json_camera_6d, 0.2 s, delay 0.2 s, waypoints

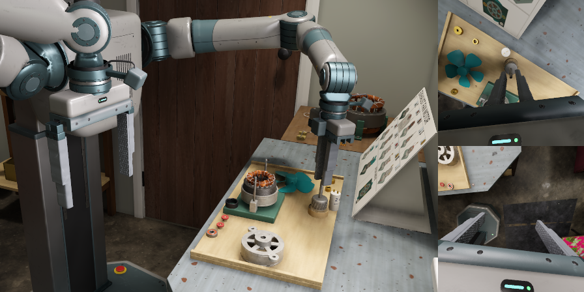R -206 62 788, -4 92 39, -53 31 -79, 128. L 263 80 1173, -5 92 39, 35 38 -85, 23. Base. Camera 635, 4 -92 -39
{"right": {"position": [-0.206, 0.062, 0.788], "rotation": [0.844, 0.239, -0.480, -0.535, 0.312, -0.785], "gripper": 0.128}, "left": {"position": [0.263, 0.080, 1.173], "rotation": [0.935, -0.099, 0.341, 0.352, 0.382, -0.855], "gripper": 0.023}, "base": [0.000, 0.000, 0.000]}

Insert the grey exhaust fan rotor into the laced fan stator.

{"right": {"position": [-0.206, 0.063, 0.788], "rotation": [0.844, 0.239, -0.480, -0.535, 0.311, -0.786], "gripper": 0.128}, "left": {"position": [0.262, 0.100, 1.181], "rotation": [0.932, -0.108, 0.345, 0.360, 0.374, -0.855], "gripper": 0.023}, "base": [0.000, 0.001, 0.000]}
